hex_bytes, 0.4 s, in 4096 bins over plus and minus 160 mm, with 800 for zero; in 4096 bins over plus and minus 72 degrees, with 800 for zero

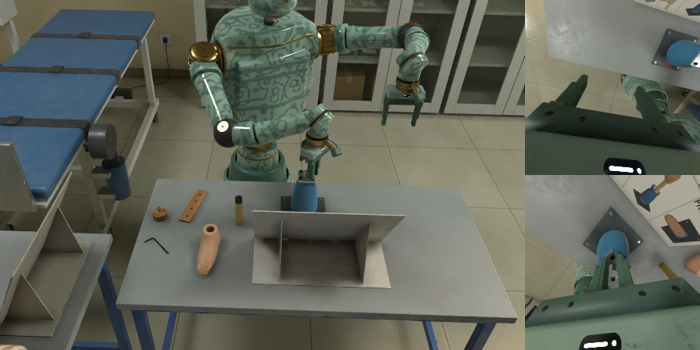R 177 950 1201, 0 100 1, -60 0 -80, 16. L 450 805 1290, 0 100 -1, -100 0 3, 85. Base. Camera 1868, 1 62 78, 100 -1 0

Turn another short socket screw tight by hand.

8078018847F580B7FEFEE8008008008008008003A8800800800
